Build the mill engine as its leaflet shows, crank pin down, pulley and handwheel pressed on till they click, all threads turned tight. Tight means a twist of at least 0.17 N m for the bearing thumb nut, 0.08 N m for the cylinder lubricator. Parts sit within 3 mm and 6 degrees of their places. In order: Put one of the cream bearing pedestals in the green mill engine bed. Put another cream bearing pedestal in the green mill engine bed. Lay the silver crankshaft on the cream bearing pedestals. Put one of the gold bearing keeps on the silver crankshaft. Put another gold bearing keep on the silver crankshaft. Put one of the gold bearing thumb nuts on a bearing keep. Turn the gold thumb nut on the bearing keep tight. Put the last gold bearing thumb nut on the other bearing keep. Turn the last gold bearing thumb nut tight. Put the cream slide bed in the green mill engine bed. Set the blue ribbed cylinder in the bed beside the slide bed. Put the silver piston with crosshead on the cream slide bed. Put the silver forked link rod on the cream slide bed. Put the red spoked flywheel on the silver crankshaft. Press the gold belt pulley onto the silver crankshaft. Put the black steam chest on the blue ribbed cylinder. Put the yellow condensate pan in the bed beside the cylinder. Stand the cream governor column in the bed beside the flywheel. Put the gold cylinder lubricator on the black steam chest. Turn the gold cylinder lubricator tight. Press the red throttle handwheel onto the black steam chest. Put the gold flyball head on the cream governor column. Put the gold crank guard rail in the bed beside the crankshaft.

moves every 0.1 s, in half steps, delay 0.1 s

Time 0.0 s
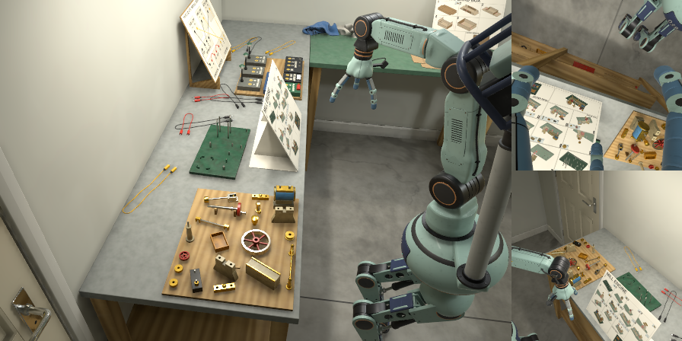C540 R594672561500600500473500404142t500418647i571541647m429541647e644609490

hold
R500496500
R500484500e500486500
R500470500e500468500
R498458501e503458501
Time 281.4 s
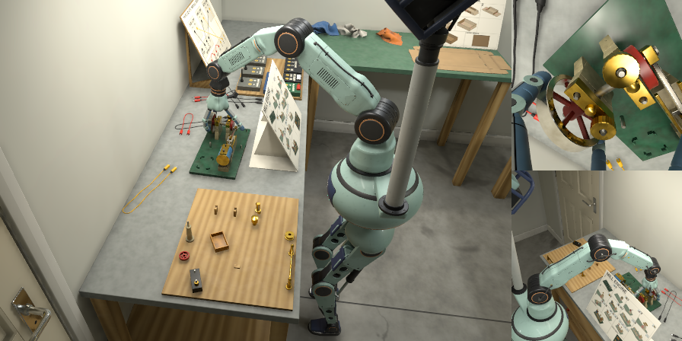C540 R468728594493600501520502402135t500432648i598556627m463525648e536618557

R508498498
R506498498
hold
hold
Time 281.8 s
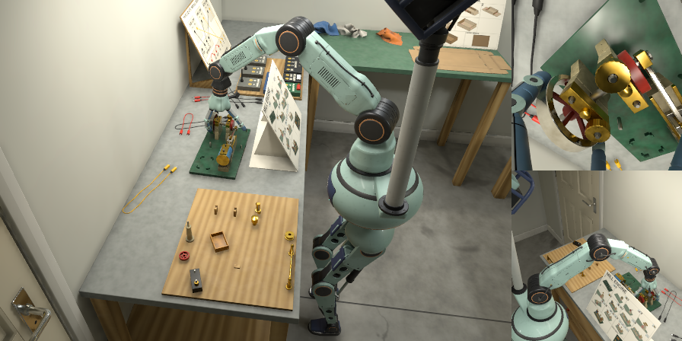C540 R469728594493600501520502402135t500432648i598556627m463525648e537617557

Rt500499500m483510499
Rt500499500
Rt500499500m483510499
R499502498t500501500m487508498
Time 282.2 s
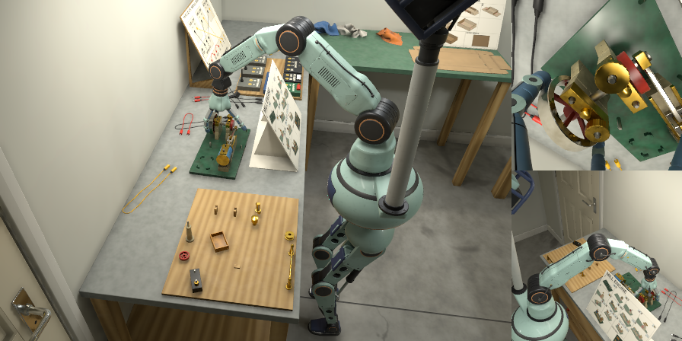C540 R470728594493600501520502402142t500431648i598556627m450532648e537617557

Rm495503500
Rm500500501
Rm503498501
R500500500
hold
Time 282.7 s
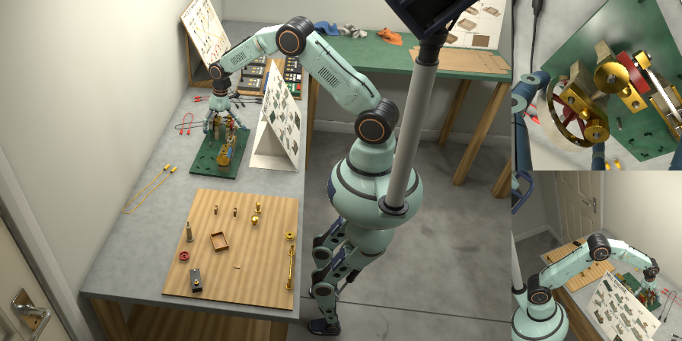C540 R470728594493600501520502402142t500431648i598556627m445536648e537617557

hold
R502500506
R503498510
R502494508
R501488504m500499499
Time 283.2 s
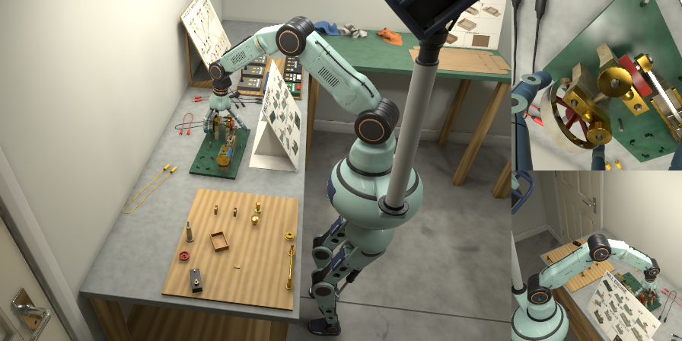C540 R470728595493600501520502402142t500432648i598556627m445535648e537617557

R500474500m499498499
R500460500
R500452500
R500450500m499499499
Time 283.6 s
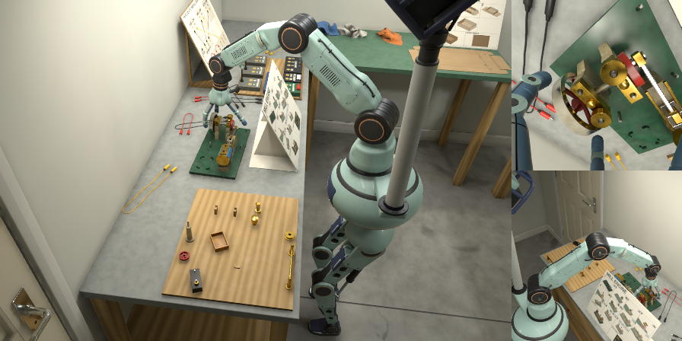C540 R470720595493600501520502402142t500432648i598556627m444533647e539613556

R500454500
R500464500
R500478500
hold
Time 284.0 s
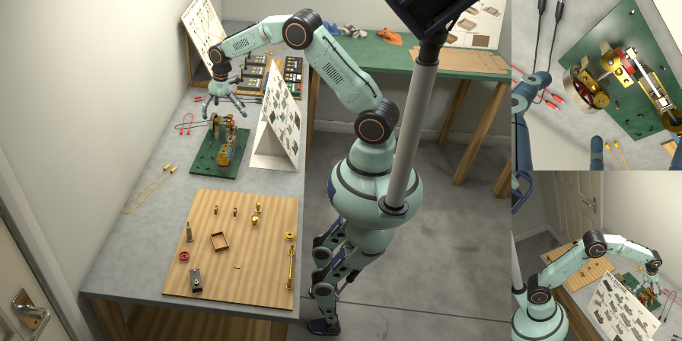C540 R470712595493600501520502402142t500432648i598556627m444533646e541610555

hold
hold
Rt500504500m517490501
Rt500523503
Rt500526503m517490500
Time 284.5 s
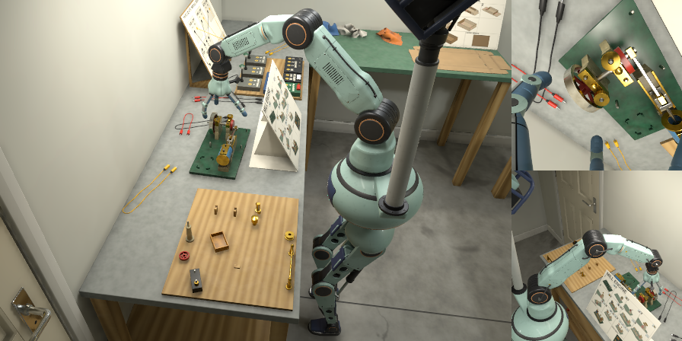C540 R470712595493600501520502402142t500433648i598556627m447530647e541610555

Rt500521501m514492500
Rt500512499m513492500
Rt500507498m510494499
Rt500506498
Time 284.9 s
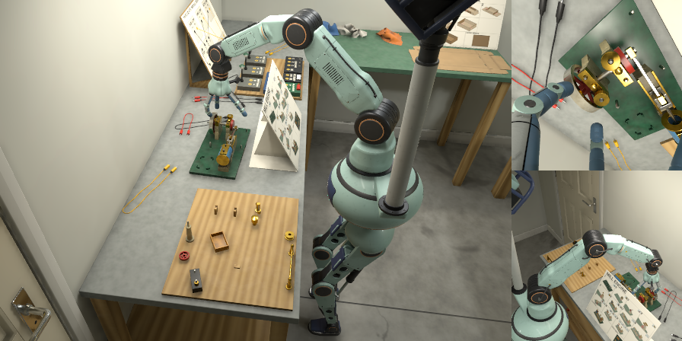C540 R470712595493600501520502402111t500461651i598556627m468519647e541610555

Rt500506497
Rt500506497
Rt500503498
Rm501500500
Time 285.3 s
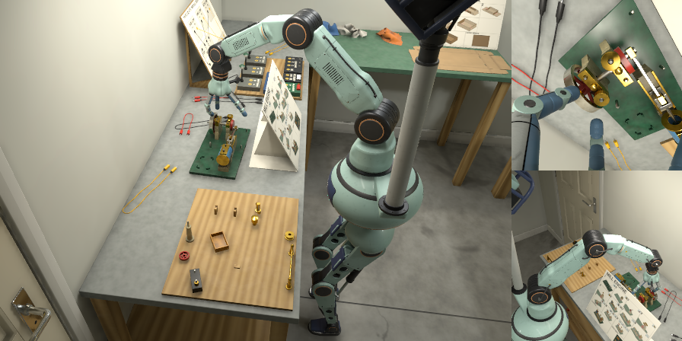C540 R470712595493600501520502402101t500469647i598556627m473515646e541610555

hold
R499498498
R493486489
R486470477
R483454461
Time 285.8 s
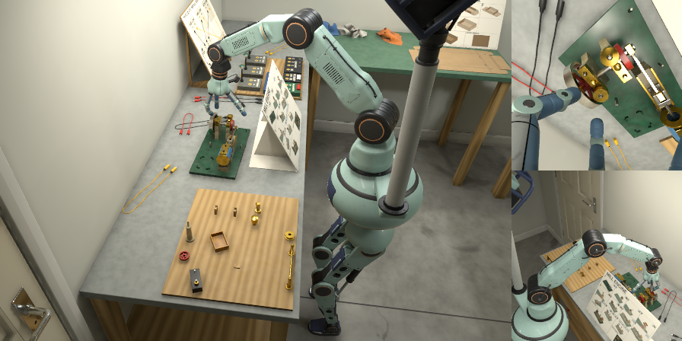C540 R469710594493600501520502402100t500470646i598556627m474515646e542610554

R484446446499500498500
R491440426499502498500
R500440407
R516450395499502498500
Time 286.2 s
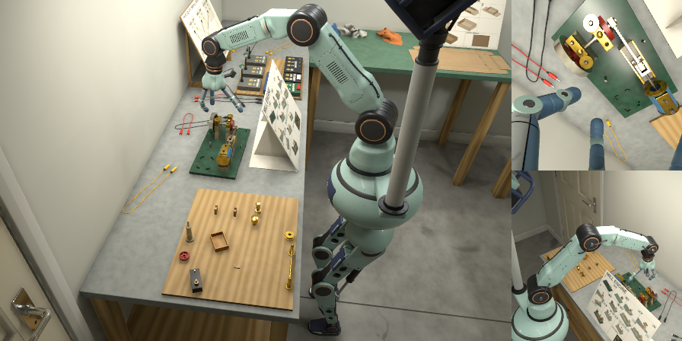C540 R466697580493600501519502402100t500470646i598556627m474515646e544604547

R528462387
R538476386498502499500
R547488386498504499500
R555498388497504497500
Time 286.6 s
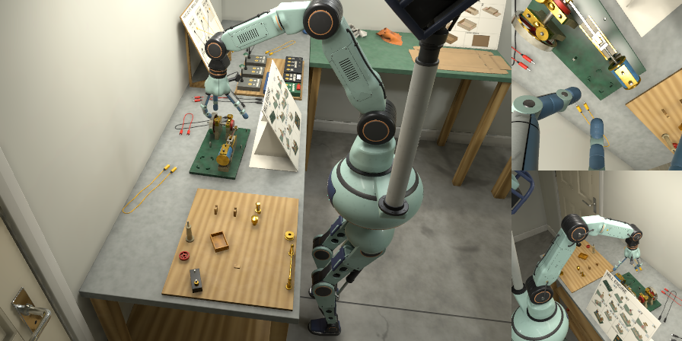C540 R473690555494600501517502401100t500470646i598556627m474515646e553594535

R558504390
R562510391497502497500
R567516393
R569522395499502496500
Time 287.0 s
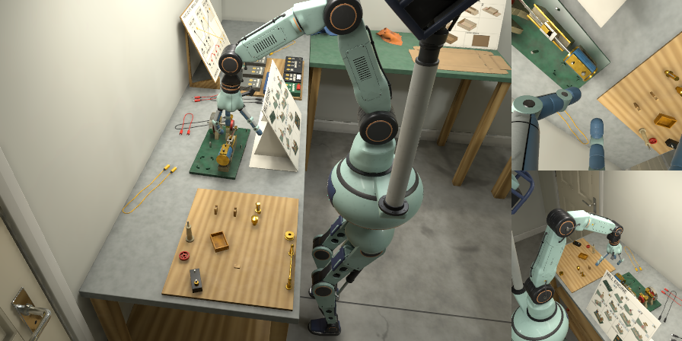C540 R487691531495600501515502401100t500470646i598556627m474515646e564586526

R568526397499504496500
R569530399497504497500
R569534401
R570538403497502497500
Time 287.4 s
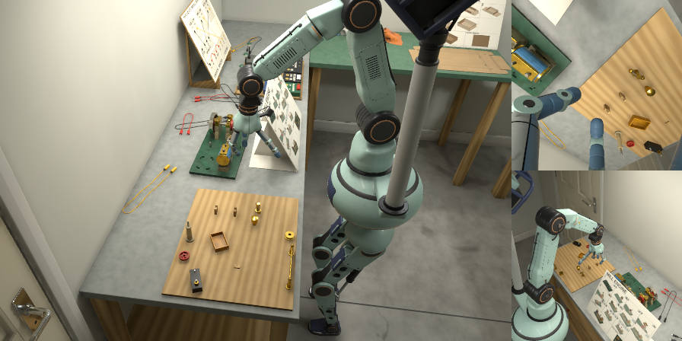C540 R502697509497600501513501401100t500470646i598556627m474515646e572582519

R570540405497504497500
R572544404
R572548404498502499500
R571552407497502497500
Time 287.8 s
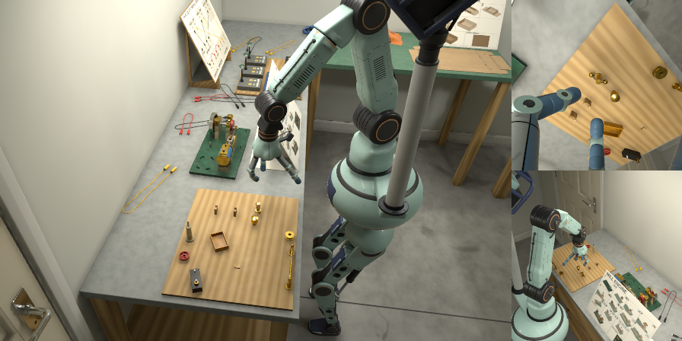C540 R520707486498600501510501401100t500470646i598556627m474515646e575582512

R569556409497502497500
R564558415497502497500
R560560420
R549558433498502499500
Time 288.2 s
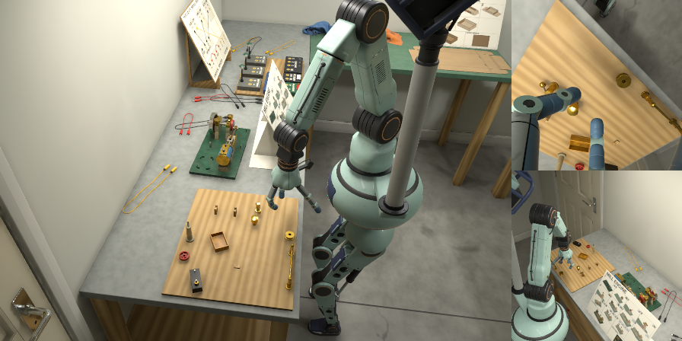C540 R534720467499600501509501400100t500470646i598556627m474515646e571585501

R538552449
R525542462
R516532475498500499500
R507518488
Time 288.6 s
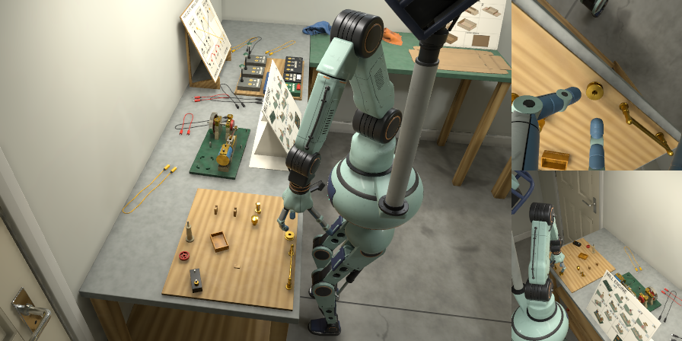C540 R540728459500600500508500400100t500470646i598556627m474515646e568589493

R501506496
hold
hold
R499514502
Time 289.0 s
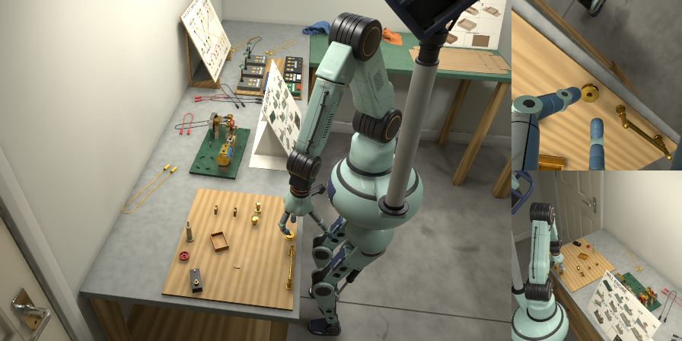C540 R541730458500600500508500400100t500470646i598556627m474515646e566590491

R499528502
R498534501
R500536500
R500532500
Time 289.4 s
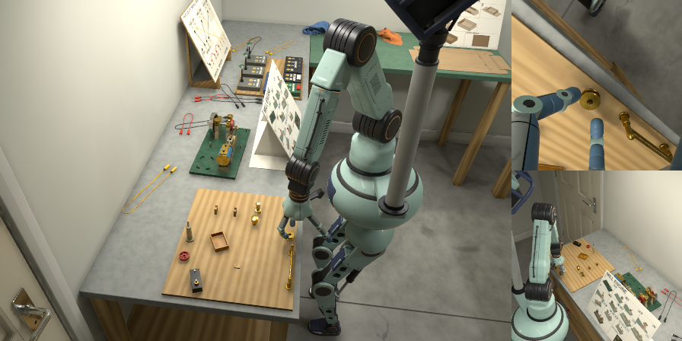C540 R540736459500600500508500400100t500470646i598556627m474515646e563593488

R500524500
R500512500
hold
hold
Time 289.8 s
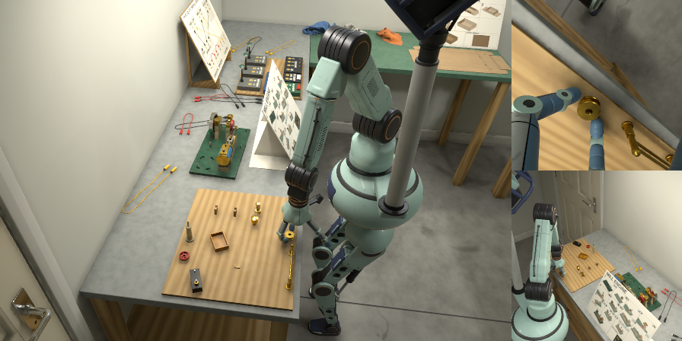C540 R540740459500600500508500400100t500470646i598556627m474515646e560596485

hold
Rt500507500m504497501
Rm506496500
Rm509495497
Rt500502500m510495496
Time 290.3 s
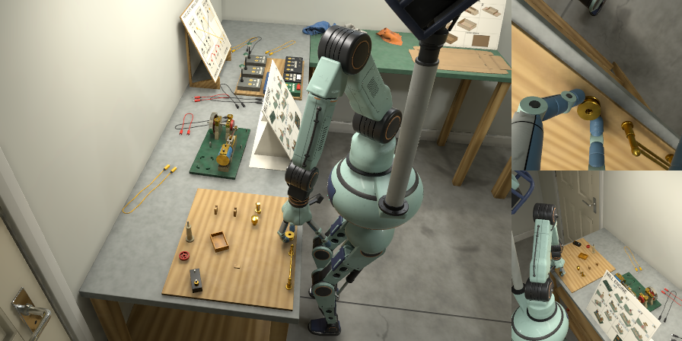C540 R540740459500600500508500400093t500476646i598556627m478513647e560596485

Rt500502500m509494496
Rt500504500m509493496
Rt500507498m508492495
Rt500509497m507491495
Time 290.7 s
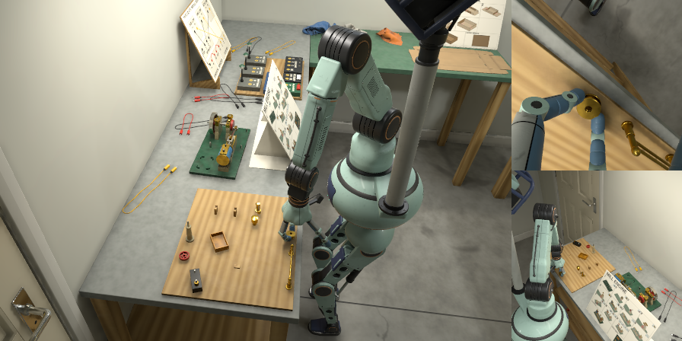C540 R540740459500600500508500400089t500475648i598556627m485511644e560596485

Rt500511496m506490495
Rt500512495
hold
hold
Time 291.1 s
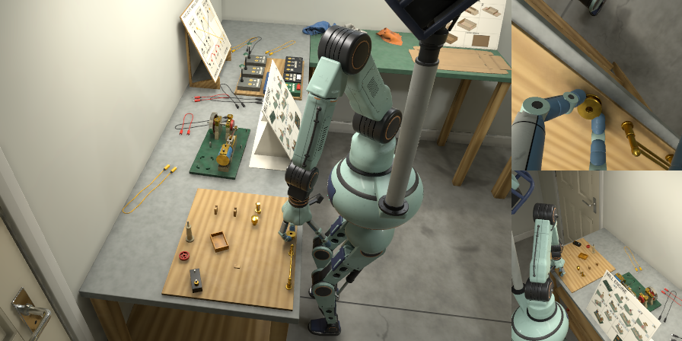C540 R540740459500600500508500400088t500477647i598556627m485512644e560596485

R499490498
R498480499499500496500
R493480496497500488500
R487488491493500483500
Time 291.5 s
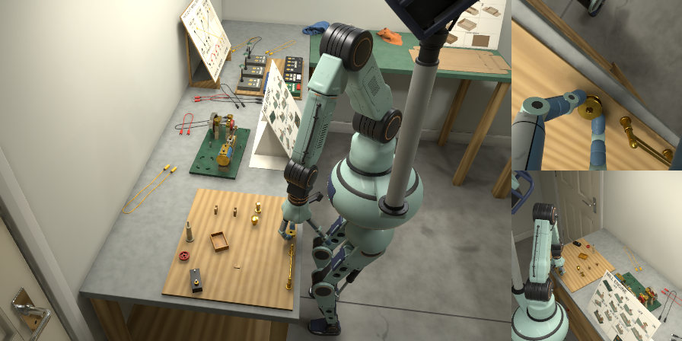C540 R540737458502600499508499400088t500477647i598556627m484512644e561595486

R482494488490500478500
R482494488487500474500
R482494488484500471500
R482496486483500467500
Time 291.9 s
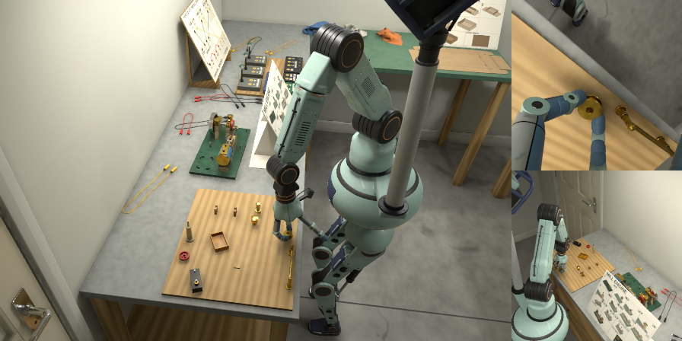C540 R537735455520598491507490401088t500477647i598556627m484512644e556597489

R482498486483500465500
R482498488483500465500
R482498488483500465500
R482500488483500465500
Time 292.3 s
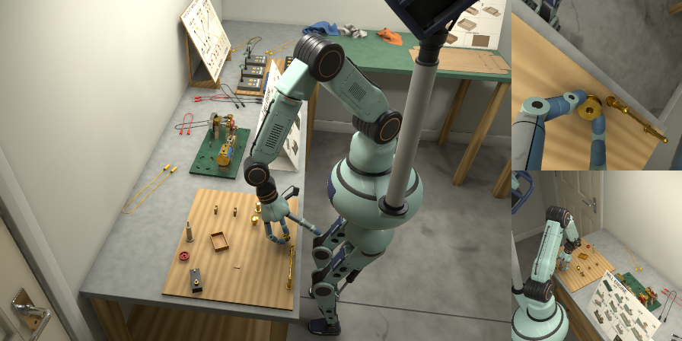C540 R534734452544587479502476403088t500477647i598556627m484512644e546604490

R483502490483500465500
R483502490483500465500
R484502488483500465500
R484502488483500465500
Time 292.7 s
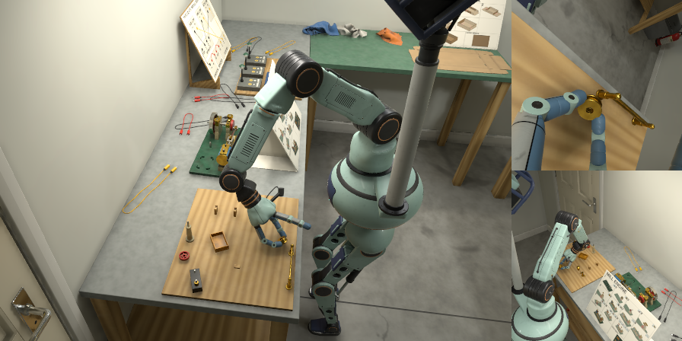C540 R531734449565569469494464407088t500477646i598556627m484512644e534616491

R484502488483500465500
R484504488483500467500
R484504488484500471500
R486504487487502474500
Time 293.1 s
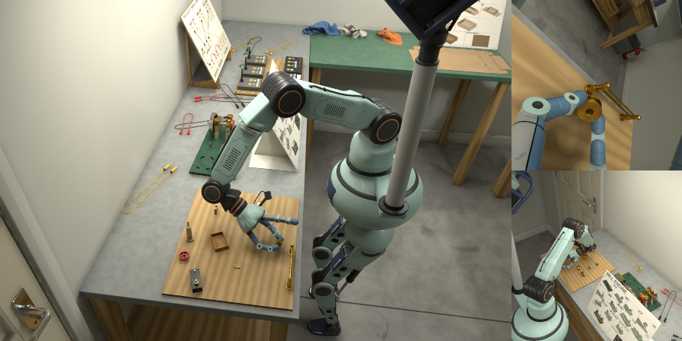C540 R528734446580547462484456412087t500478646i598556627m484511644e525632491

R486504487490502478500
R489506489491500482500
R491506490492500486500
R492504494495500489500
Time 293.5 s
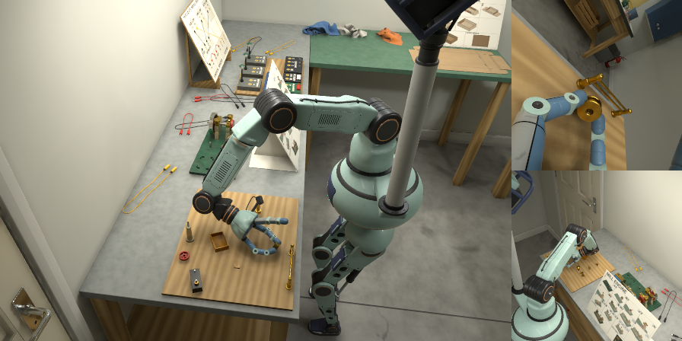C540 R525734443586531459477452415087t500478646i598556627m484511644e520645490

R495502497497500495500
hold
hold
hold
R500504500
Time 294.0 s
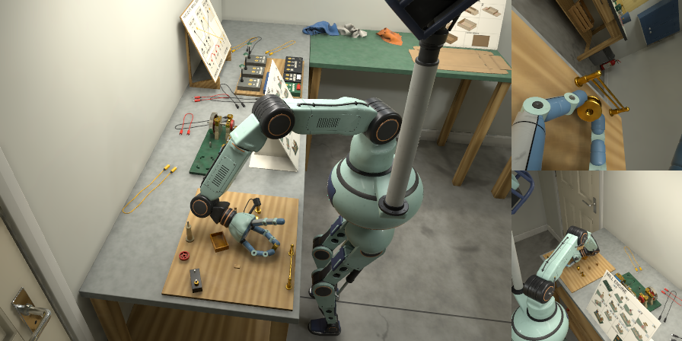C540 R524735443587527459475451416087t500478646i598556627m484511644e519649490

R500508500
R500510500
R500510500
R502510499
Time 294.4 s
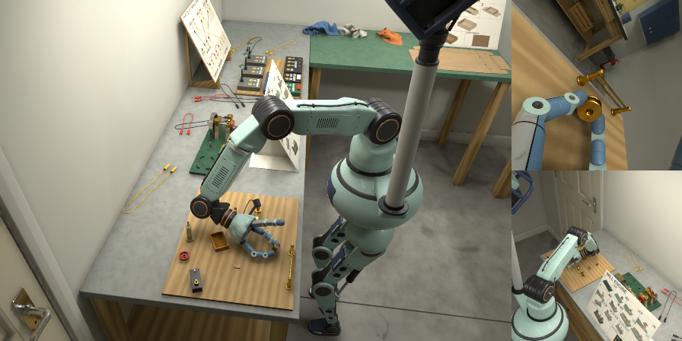C540 R524736443587527458475451416087t500478646i598556627m484511644e519650490

R502510499
R500510500
R498510501
R500498500
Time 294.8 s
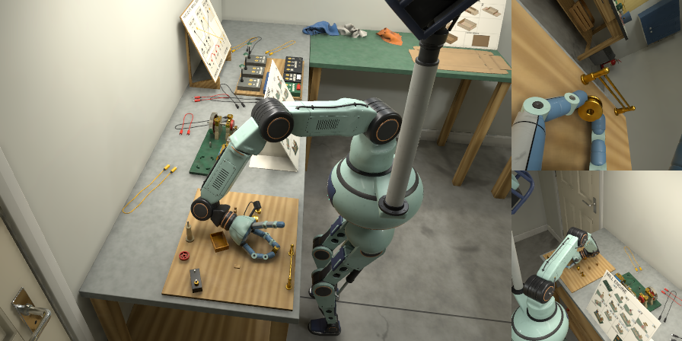C540 R524738443587527458475451416087t500479646i598556627m485512644e518652490

Rt500497501
hold
Rt500500501m505490496
Rt500504499m501493498
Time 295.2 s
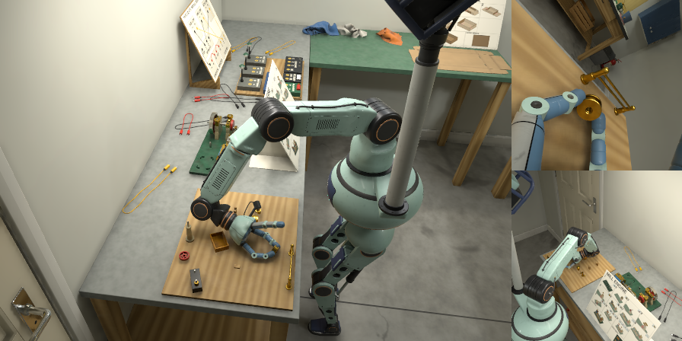C540 R524738442587527458475451416087t500474647i598556627m488510642e518652490

Rm500494499
Rt500492499m496502499
Rt500493499m496502499
Rt500493499m496502499
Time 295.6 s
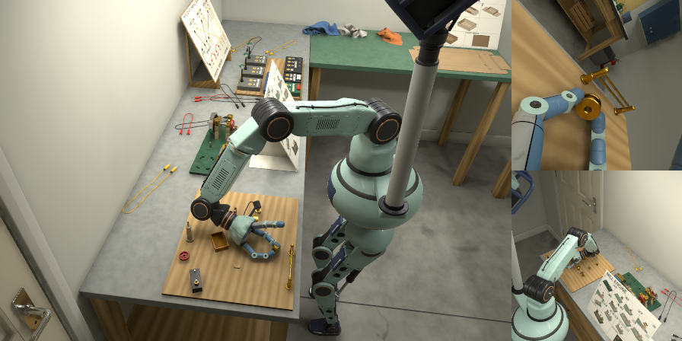C540 R524738443587527458475451416091t500470647i598556627m487510641e518652490

Rt500491499m496503499
Rt500489500m496503499
Rt500487501m495503499
Rt500488503m494503500
